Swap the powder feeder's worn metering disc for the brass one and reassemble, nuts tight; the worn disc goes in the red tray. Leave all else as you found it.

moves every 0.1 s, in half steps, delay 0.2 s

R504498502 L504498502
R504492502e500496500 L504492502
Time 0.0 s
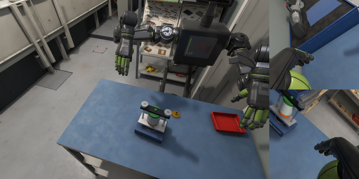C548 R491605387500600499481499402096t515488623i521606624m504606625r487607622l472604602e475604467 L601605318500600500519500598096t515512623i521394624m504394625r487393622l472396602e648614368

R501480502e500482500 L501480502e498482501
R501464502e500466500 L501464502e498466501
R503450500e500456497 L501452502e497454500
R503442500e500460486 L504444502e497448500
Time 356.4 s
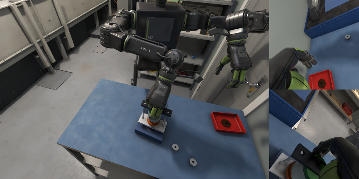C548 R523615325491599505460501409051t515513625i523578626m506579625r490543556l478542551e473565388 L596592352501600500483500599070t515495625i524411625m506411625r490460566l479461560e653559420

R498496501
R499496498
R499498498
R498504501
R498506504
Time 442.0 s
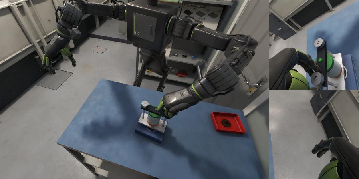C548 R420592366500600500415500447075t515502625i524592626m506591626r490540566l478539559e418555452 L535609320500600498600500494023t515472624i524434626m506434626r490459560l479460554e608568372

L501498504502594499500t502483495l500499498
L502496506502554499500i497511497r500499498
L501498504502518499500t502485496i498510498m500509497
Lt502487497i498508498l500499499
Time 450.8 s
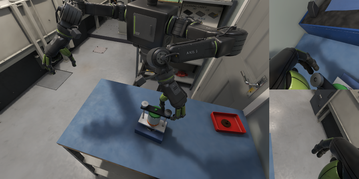C548 R420592366500600500415500447075t515502625i524592626m506591626r490540566l478539559e418556452 L534610320500600500424500566037t515479624i524428625m506428625r490460566l479461559e589558366

L501494504500478500500
hold
hold
hold
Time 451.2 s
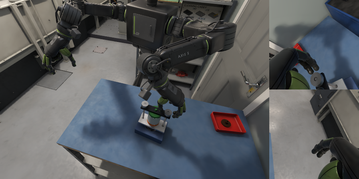C548 R419592366500600500415500447075t515502625i524592626m506591626r490540566l478539559e418556452 L534610320500600500406500533037t515479624i524428625m506428625r490460566l479461559e577553365

hold
Lt500496501i500504501m500505500
L500498503
Lt500496500i500504500m500505500
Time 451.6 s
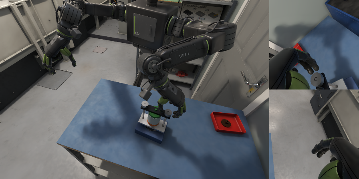C548 R420592366500600500415500447075t515502625i524592626m506591626r490540566l478539559e418556452 L534610320500600500406500533037t515479624i524428625m506428625r490460566l479461559e577553365

L500498503500504500500t500495500i500504500m500504500
L500498503500518500500t501487497i499508498m500506498r500500499l500500499
L501496504500536500500t502472490i498515495m500513494r500500497l500499498e521492505
L502496503500564500500t504464484i497518493m499517492l501500497
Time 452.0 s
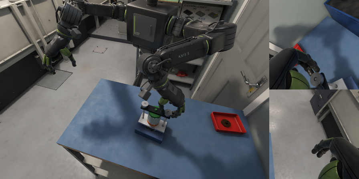C548 R420592366500600500415500447075t515502625i524592626m506591626r490540566l478539559e418556452 L534610320500600501407500536026t515474625i524433626m506433626r490460566l479461559e577553365

L502496503500590500500t502471489i498514495m499514494r500500497l501499497
L502496503498602501500t502474490i498513496m499513495r500500497e588510521
L502496503498604501500r500500497l501499498
L502496503500604500500t500478492i499511497m501510496r500500497l500500498
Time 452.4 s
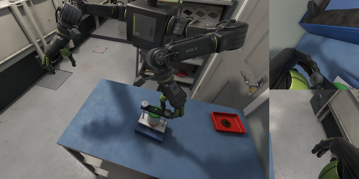C548 R419592366500600500415501447075t515502625i524592626m506591626r490540566l478539559e418556452 L534610320501600501439500579021t516471624i523435625m505435624r490460563l479460556e587552367

L502498503500604500500t499484495i499509498m501507498r500500497l500500498e585534533
L502498503501602502500t498489497i499507499m501505499l500500498
L502496503501598502500t497494498i499504499m500503499r500499497l500499498
L502498503500590503500t497496499i499503499m500503499
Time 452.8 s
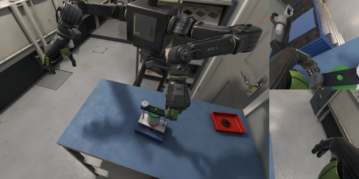C548 R420592366500600500415500447075t515502625i524592626m506591626r490540566l478539559e418556452 L534610320501600500512500599022t517471624i524435625m506434625r490460559l479460554e607558374

L503498505500584503500t497497499m500502499
L503498505500582500500t499494499i499505499m500504499r499499500e508510504
L502498503500580500500t500487497i499508498m500508497l500500501
L502498503501580502500t501480494i498513496m500512495
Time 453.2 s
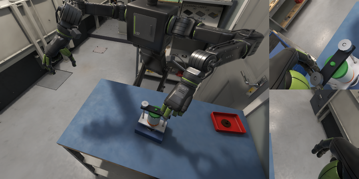C548 R420592366500600501415500447075t515502625i524592626m506591626r490540566l478539559e418556452 L535610320500600499572500570024t515472624i524434625m506433625r490459557l479459552e616565378

L502498503501586502500t501477493i498514496m500514495r500499499l500499500e465522471
L501498502503594500500t501480493i498512496m499512495l500499499
L501498502503600500500t501483495i499511497m499511496
L500498503501602502500t501486496i499509497m500508497r500499499l500500499
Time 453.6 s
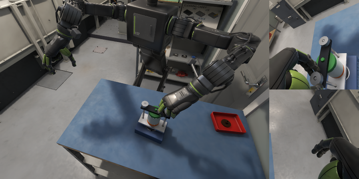C548 R419592366500600500415500447075t515502625i524592626m506591626r490540566l478539559e418556452 L535610320500600499599500514022t515471624i524434625m507434625r490458557l478459552e613567376

L500498503501604502500t500488497i499508498
L498498504502606499500t500490497i498507498m500507498
L498496504502582499500t500492498m500506498e393494473
L499496506500540500500i499506498
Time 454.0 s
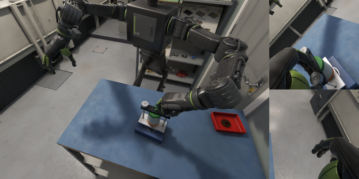C548 R420592366500600500415500447075t515502625i524592626m506591626r490540566l478539559e418556452 L535610320499600500581501441022t515471624i524434625m506433625r490457556l478458551e595568366

L499496506500510500500
Lt500489497i499506498m500506498
Lt500492498i499505499m500505498
hold
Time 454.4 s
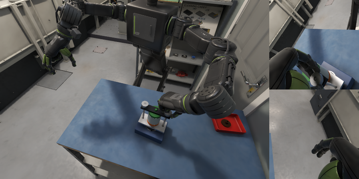C548 R420592366500600500415500447075t515502625i524592626m506591626r490540566l478539559e418556452 L535610320499600500561501421023t515472624i524435625m506434625r490457556l478458551e583567363

L501496504499490498500t500496499i500502499m500503499
L501496504499476498500t500499500i500500499m500500501
L501498504500448500500t500502500i500498500m500498500
L502498503500416500500t501504500i500496500m500496500e592504530
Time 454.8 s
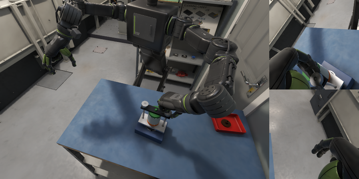C548 R419592366500600500415500447075t515502625i524592626m506591626r490540566l478539559e418556452 L535610320500600500566500425024t514473624i524435625m506434625r490457556l478458551e583567363

L503498505498396501500t501506500i500493501m500493500r500501502l500500501
L502496506498390501500i500493500m500494500r500500504l501502505
L499496506498394501500t500503500i500496500m500497500r500502506l500501503e577498543
L495496503500404503500i500499500r500501503l501502505
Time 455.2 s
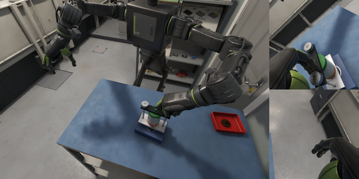C548 R420592366500600500415500447075t515502625i524592626m506591626r490540566l478539559e418556452 L535610320500600499598500479034t515478624i524429625m506428626r490458557l478458552e601568369

L495496503500412503500m500501500r500503504l501501504
L498498504500416500500r500502503
L500496503500416500500r500501503
L500498503498414501500r500500502l500500501
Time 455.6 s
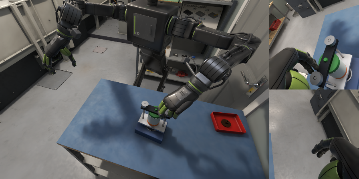C548 R420592366500600500415500447075t515502625i524592626m506591626r490540566l478539559e418556452 L535610320500600499588500548038t515479624i524427625m506427625r490460563l479461558e615568377

L498496504497410500500l500500501e479480488
L497496502499408498500r500499501
L497496502500402500500
L498500501500394500500e424468461
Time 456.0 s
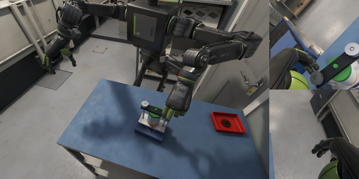C548 R420592366500600500415500447075t515502625i524592626m506591626r490540566l478539559e418556452 L535610320500600499540501591038t515479624i524427625m506427625r490460565l479461559e615566377

L498498501500388497500
L498496501500388497500
L498496504500388497500e395480466
L498498504500390497500e393470477
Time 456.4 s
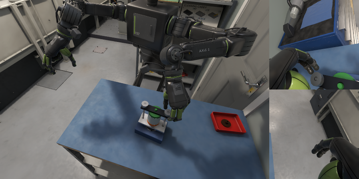C548 R420592366500600500415500447075t515502625i524592626m506591626r490540566l478539559e418556452 L535610320500600500463500593038t515479624i524427625m506427625r490460566l479461559e601560370

L500498503500390497500e393464487
L501496504500394497500e401472494
L499494506500430500500
L498496504500474500500e470496499
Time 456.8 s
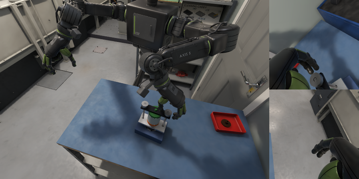C548 R419592366500600500415500447075t515502625i524592626m506591626r490540566l478539559e418556452 L534610320501600500404501526038t515479624i524427625m506427625r490460566l479461560e575553365

hold
hold
Lt500495500i500505500m500505500
hold
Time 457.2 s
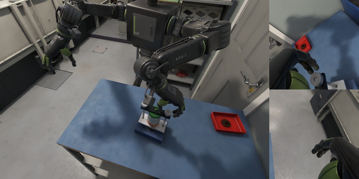C548 R420592366500600500415500447075t515502625i524592626m506591626r490540566l478539559e418556452 L534610320501600501401501515038t515479624i524427625m506427625r490460566l479461560e572552365

Li500505500m500505500
L500496503500502500500t500496500i500504500m500504500
L501496504500516500500t500496499i499502499m500503499
L501496504500536500500t502479494i498510497m500511496r500500498l500500498
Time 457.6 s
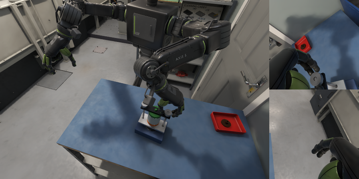C548 R420592366500600500415500447075t515502625i524592626m506591626r490540566l478539559e418556452 L534610320501600501401501515028t515475624i524432625m506432626r490460566l479461560e572552365

L502498503500568500500t504467486i498516494m499517492r500500497
L502498503500596500500t503469487i498515495m499515493l501500497e574492514
L502496503500608500500t503468487i498516495m499516493r500500497
L504496502501610502500t502467486i497517495m500516493r500500497l501499498e595510524
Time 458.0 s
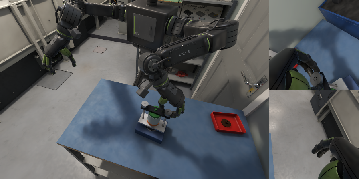C548 R419592366500600500415500447075t515502625i524592626m506591626r490540566l478539559e418556452 L534610320501600501414501551021t516471624i524435624m506435625r490460563l478461558e578551366

L504498502501610502500l501499498
L502498503498610501500t501472489i498514496m501513495r500500497l500500498
L502498503498606501500t499479493i499510497m500509497l500500498e585538533
L502498503501602502500t498487496i500506498m500506498r500499497l500500498
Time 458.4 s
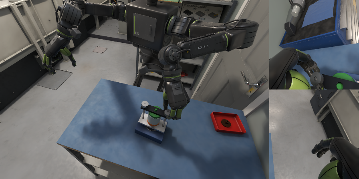C548 R420592366500600500415500447075t515502625i524592626m506591626r490540566l478539559e418556452 L534610320501600500480500598021t517471624i523435625m506436624r490460561l479460555e599553371

L502498503501594502500t497493498i500504499m500504499l500499498
L502498503501586502500t497496499i499503499m501503499r500499498l500499498
L502498503501582502500t497497499i499502499m501502499r499499499
L502498503501582502500t498494498i499504499m500504498r499498499
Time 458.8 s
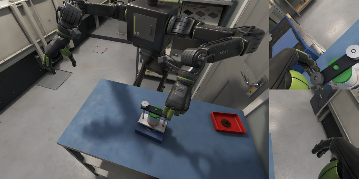C548 R420592366500600500415500447075t515502625i524592626m506591626r490540566l478539559e418556452 L535610320501600499551500586023t516472624i524434625m506434625r490459558l479460553e614561377

L502498503501582502500t499489497i499506498m500507497
L502498503501584502500t501481494i499511497m499511496r500499500e475518478
L502498503501590502500t502471489i498516495m499516493e460532467
L500498503501596502500t503469488i498517495m499517493l500499500
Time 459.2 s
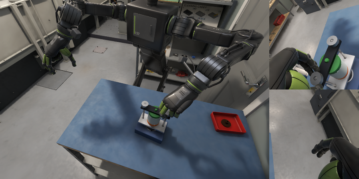C548 R420592366500600500415500447075t515502625i524592626m506591626r490540566l478539559e418556452 L535610320500600499592500540023t515471624i524434625m506434625r490457557l478459552e615565378

L500498503501602502500t502470488i497517495m500517493r500500499
L500498503500608500500t502473489i497515495l500499499
L498498504500610500500t501477492i497512496m500513495
L498498504500600500500t501484495i498509498m500510497e375490461
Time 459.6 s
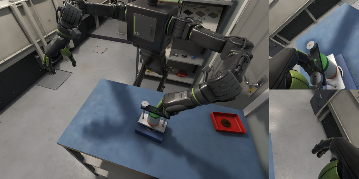C548 R420592366500600500415500447075t515502625i524592626m506591626r490540566l478539559e418556452 L535610320499600499595501468021t514470624i524435625m506434625r490457556l478458552e604569370

L499498506500560500500t500489497i499506499m500507498
L499496506499520498500t499492498i499504499m500505499r500499500
Lt498494499i500503499m500503499
Lt498496499i500502499r500500501l501501501
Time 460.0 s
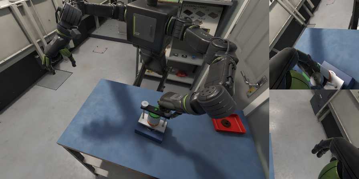C548 R419592365500600501415500447075t515502625i524592626m506591626r490540566l478539559e418556452 L535610320498600500562501422022t516472624i524435625m506435625r490457556l478458551e583568363

Lt498497499m500502499r500501502l501501502
hold
L501498504500490500500t499498500i500501500m500501500r500500501l500500501
L501498504500474500500t500499500i500499500m500499500r500499499l500499499
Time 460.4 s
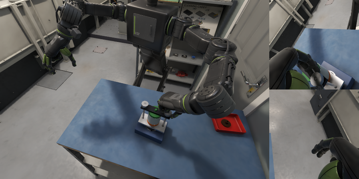C548 R420592366500600500415500447075t515502625i524592626m506591626r490540566l478539559e418556452 L535610320499600500562501421024t515473624i524434625m506435625r490458557l478459552e583568363

L501498504500448500500t500502500i500497500m500497500
L502498503500418500500t501504500i500495500m500496500
L503498505500400500500t501506500i500493500m500493500r500501501l500501501e600500537
L502496506498394501500i500496500r500502504l500502503
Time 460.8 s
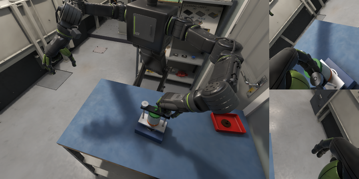C548 R420592366500600500415500447075t515502625i524592626m506591626r490540566l478539559e418556452 L535610320500600500582500443027t514475624i524433625m506433626r490457557l478458552e590568364

L499496506498398501500t500503500r500503506l501503505
L496496505498406501500t500501500r500500504l500501504
L495496503498412501500m501500500r500500504l500500503
L497496502498414501500r500500502l500500503
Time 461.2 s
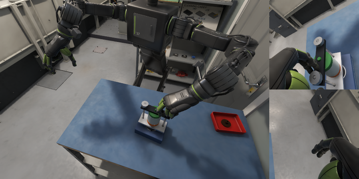C548 R420592366500600500415500447075t515502625i524592626m506591626r490540566l478539559e418556452 L535611320501600500599500515038t515480624i524428625m506426626r490459561l478461555e610569374

L500498503498416501500r500500502l501500502e512490511
L498496504500416500500r500500502
L498496504500414500500t500499500r500500502l501500501
L498496501498426501500
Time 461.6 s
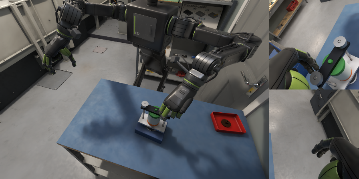C548 R420592366500600501415500447075t515502625i524592626m506591626r490540566l478539559e418556452 L535611320500600499570500571038t515480624i524428625m507427626r490459564l479461558e616568378

L498496501498458501500r500501501
hold
hold
hold
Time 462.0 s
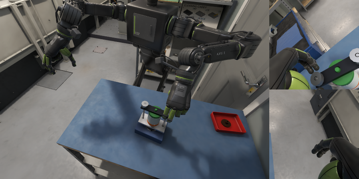C548 R419592366500600500415500447075t515502625i524592626m506591626r490540566l478539559e418556452 L535610320500600499534501594037t515479624i524428625m507427626r490460566l479461559e614566376

hold
Lt500490500i499509500m500510500
L500498503t500488500i499511500m500513500
L501500502t500489500i500511500
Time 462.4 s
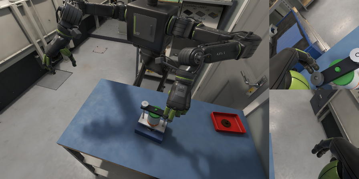C548 R420592366500600500415500447075t515502625i524592626m506591626r490540566l478539559e418556452 L535610320500600499534501594037t515479624i524428625m507427626r490460566l479461559e613566376

L501500502t500495498i500502499m499502498r500500499
Lt502481493i499506497m499506495r500500497l500500498
Lt503469487i497512495m499512493
L500498503t503468487i497514495m499513494r500500497l500500497
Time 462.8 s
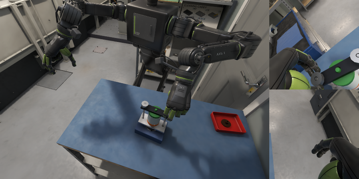C548 R419592366500600500415500447075t515502625i524592626m506591626r490540566l478539559e418556452 L535610320500600499534501594024t515473625i524434626m506435626r490460566l479461559e613566376

Lt503469487i497516495m499514494r500500497
L498496501500506500500i498517495l501499498
L500496500500522500500r500500497l501499498
L500496500500536500500r500500497l500499498
